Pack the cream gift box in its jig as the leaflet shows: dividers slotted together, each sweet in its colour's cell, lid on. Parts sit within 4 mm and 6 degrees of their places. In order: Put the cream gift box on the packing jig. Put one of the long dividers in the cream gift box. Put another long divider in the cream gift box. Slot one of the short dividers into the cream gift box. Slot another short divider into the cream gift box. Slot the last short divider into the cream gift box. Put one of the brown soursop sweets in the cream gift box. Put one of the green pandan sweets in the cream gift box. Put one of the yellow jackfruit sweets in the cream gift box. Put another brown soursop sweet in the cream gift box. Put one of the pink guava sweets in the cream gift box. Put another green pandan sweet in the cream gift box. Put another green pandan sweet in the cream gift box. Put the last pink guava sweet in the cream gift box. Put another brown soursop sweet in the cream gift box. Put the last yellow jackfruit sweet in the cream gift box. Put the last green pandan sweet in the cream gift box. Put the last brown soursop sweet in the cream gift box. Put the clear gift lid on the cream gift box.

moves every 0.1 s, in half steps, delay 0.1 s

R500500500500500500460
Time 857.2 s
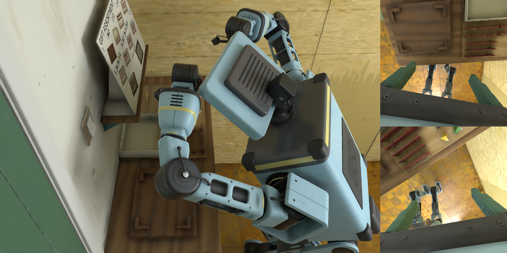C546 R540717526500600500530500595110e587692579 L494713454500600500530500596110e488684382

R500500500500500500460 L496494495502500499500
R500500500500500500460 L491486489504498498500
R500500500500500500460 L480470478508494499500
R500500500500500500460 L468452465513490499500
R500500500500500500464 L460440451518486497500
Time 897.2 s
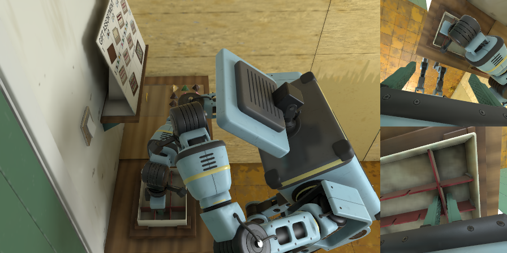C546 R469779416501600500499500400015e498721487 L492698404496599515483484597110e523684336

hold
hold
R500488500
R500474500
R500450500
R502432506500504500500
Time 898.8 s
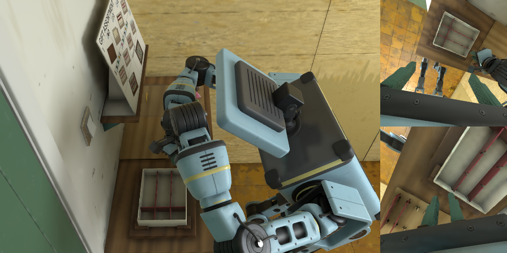C546 R486763465500600500423500436021e507713539 L493698404496599515483484597110e524684336

R539512616502560499500
R540512618502558499503
R541512615501554497500
R540512613499552498500
R535526600500546500500
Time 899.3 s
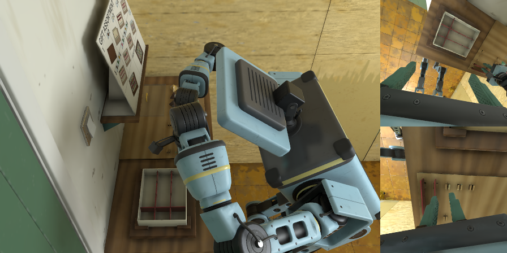C546 R497766496500600500401500483024e529716565 L492698404496599515483484597110e524683336

R528540579502536499500
R516542543501520497500
R504534514501508497500
R498520501
hold
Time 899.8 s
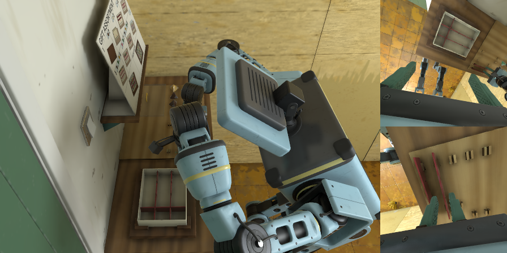C546 R500775507501600500400501501024e539720572 L492698404496599515483484597110e524683336

hold
hold
R500510500499500503497
R502520499
R503534501
R501542502
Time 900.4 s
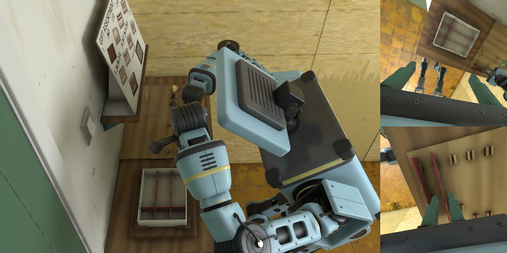C546 R501778507500600500400500501021e540721573 L493698404496599515483484597110e524683336

R500536500
R500522500
R500510500
hold
hold
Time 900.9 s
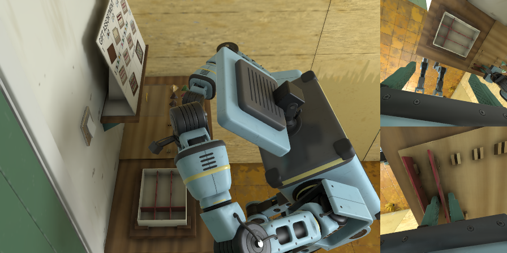C546 R501785507500600500400500501021e540723573 L493698404496599515483484597110e524683336

R500500500500500500480
hold
hold
hold
hold
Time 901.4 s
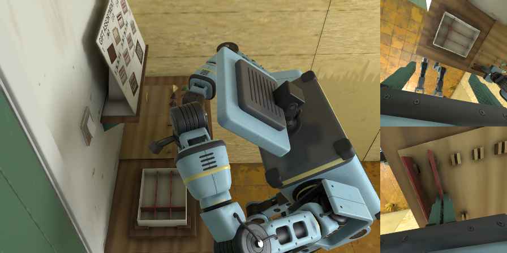C546 R501785507500600500400500501003e540723573 L492698404496599515483484597110e524683336

hold
R500488500
R500474500
R500448500
R498426494500496500500
R488420470500480500500e469466483
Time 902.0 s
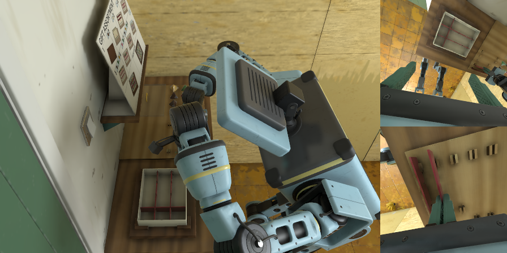C546 R500774506500600500400500500003e540720573 L493698404496599515483484597110e524683336

R476432443502460499500e435468458
R465458415502446499500e414478438
R458484398500440500500
R455496391498438501500
R457498390498434501500
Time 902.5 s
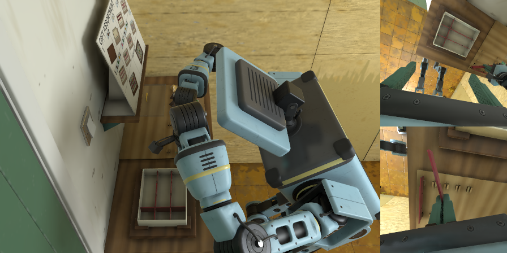C546 R491764484501600500412501453003e518716555 L492698404496599515483484597110e524683336

R456496388498432501500
R456498388500432500500e436494399
R456498388500432500500e446490395
R455496391498432501500
R456498393498436501500
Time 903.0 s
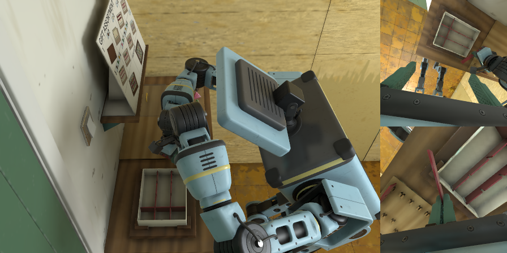C546 R479763454502600500457501410003e502714527 L492698404496599515483484597110e524683336

R456498393499440503500
R458500398499448503500
R463506411498460501500e490500409
R474516443498476501500e496500439
R486520476
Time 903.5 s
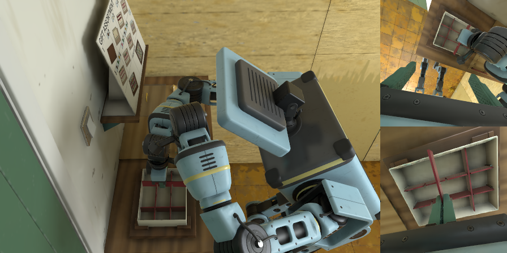C546 R470765430502600500498500400003e497715501 L492698404496599515483484597110e524683336

R493516494
hold
hold
hold
hold
R501504502 Le500506504
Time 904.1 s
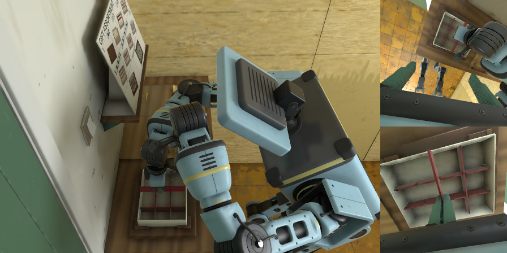C546 R469767429501600500498500400003e497716500 L493698404496599515483484597110e524683336

R501510502
R501508502500498500500
R498500501
R500502500500500500500
hold
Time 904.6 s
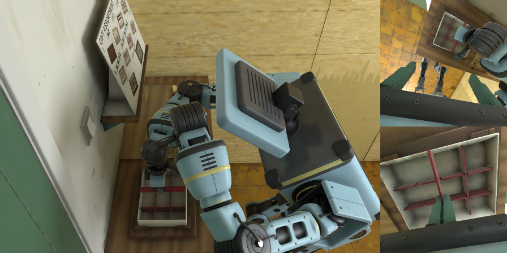C546 R469768429501600500499500400003e497718500 L493698404496599515483484597110e524684336

hold
R500504500
R500508500
R500512500
R500512500
R500512500
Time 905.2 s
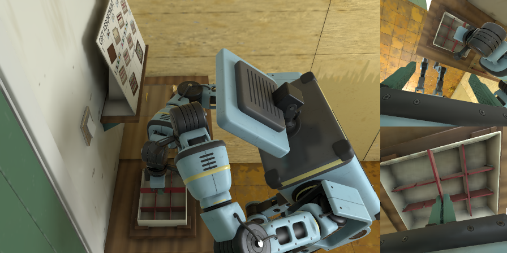C546 R469770429501600500499500400003e497719500 L492698404496599515483484597110e524684336

R500510500
R500510500
R500512500
R500512500
R500510500
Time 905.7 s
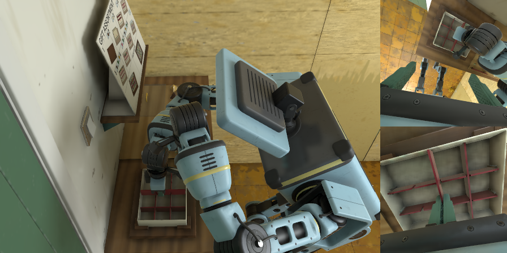C546 R469773429501600500499500400003e497721500 L492698404496599515483484597110e524684336

R500510500
R500510500
R500510500
R500512500
R500512500
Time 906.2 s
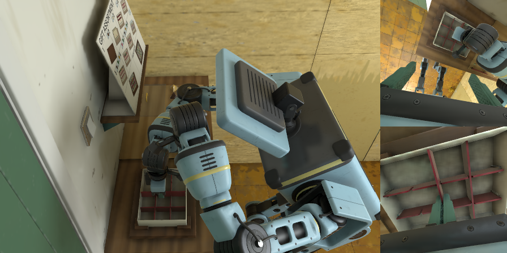C546 R469776429501600500499500400003e497722500 L492698404496599515483484597110e524684336

R500512500
R500512500
R500510500500500500512
R500506500
hold
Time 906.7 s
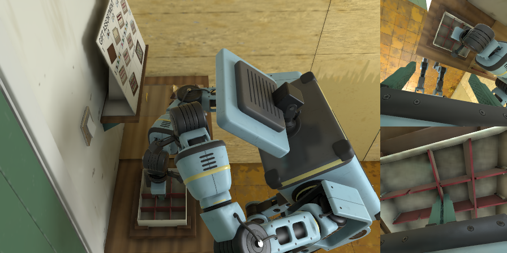C546 R469779429501600500499500400014e497724500 L492698404496599515483484597110e524684336

hold
hold
hold
R500488500
R500474500
R500450500
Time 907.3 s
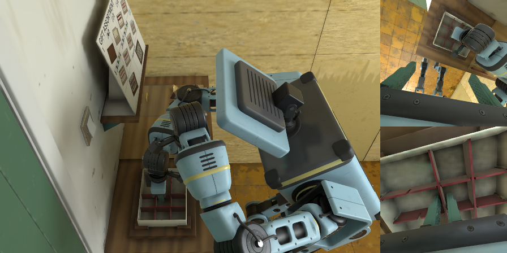C546 R469776429501600500499500400015e497722500 L492698404496599515483484597110e524684336

R502432506500504500500e501460508
R517428532500520500500e503454533
R533440564500540500503
R546468591500552500500
R555498607502558499503
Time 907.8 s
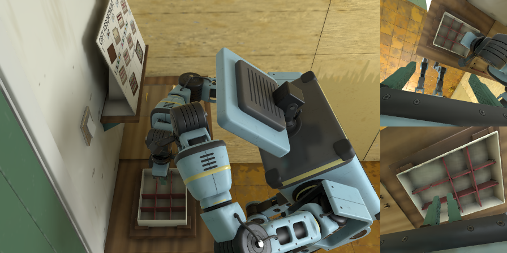C546 R475761441500600499474499403018e498714514 L493698404496599515483484597110e524683336

R557510613502564499500e532506619
R560512614499568498500e543504619
R560510614499568498500e553506617
R560510614501568497503e563502610
R560512614501568497500
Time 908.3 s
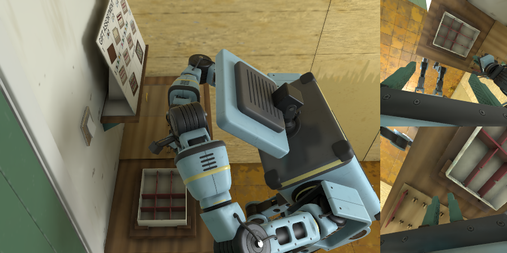C546 R491763471500600499423499436021e511715545 L492698404496599515483484597110e524684336

R557512613502568499500
R560516614501566497500
R559514610501560497503
R552526600501554497500
R543538582502544499500
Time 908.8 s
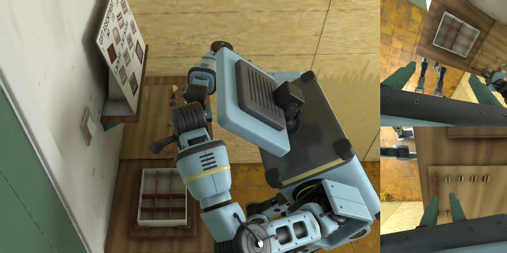C546 R506767501500600500401500489024e537719571 L493698404496599515483484597110e524683336

R526542548502526499500
R509538516
R499522503500502500500
R498508501
R500500500
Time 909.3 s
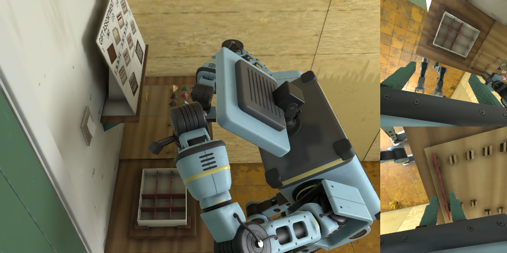C546 R509775507500600500400500501024e544721575 L492698404496599515483484597110e524683336

hold
hold
hold
R500510500501500497497
R500522500501500497496
R500534500
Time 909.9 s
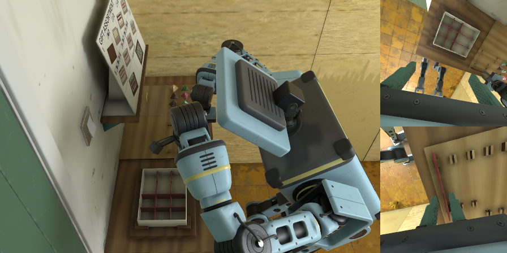C546 R510777507501600501400501501020e544722575 L493698404496599515483484597110e524683336

R500540500
R500534500
R500524500
R499512498
hold
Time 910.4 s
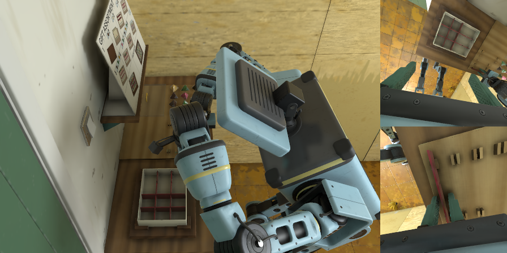C546 R509785507501600501400501501020e544725574 L492698404496599515483484597110e524683336

R500500500
R501500502500500500480
hold
R500500500
hold
hold
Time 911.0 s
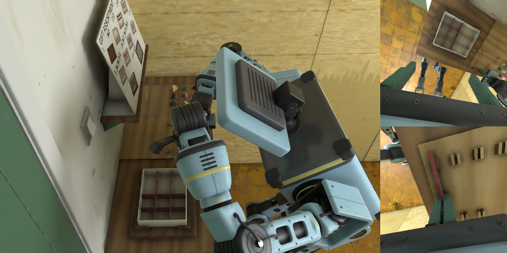C546 R510785507501600501400501501003e544725575 L492698404496599515483484597110e524683336

hold
R500488500
R500474500
R500448500
R496426495500496500500
R481420471500476500500
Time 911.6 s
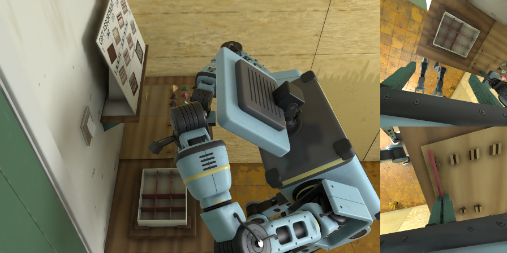C546 R509776507501600500400501501003e543722574 L492698404496599515483484597110e524683336

R466430443500452500500e426472457
R448458417500436500500e405478438
R438484402500430500500e398488421
R433496396500426500500
R432496394499422503500
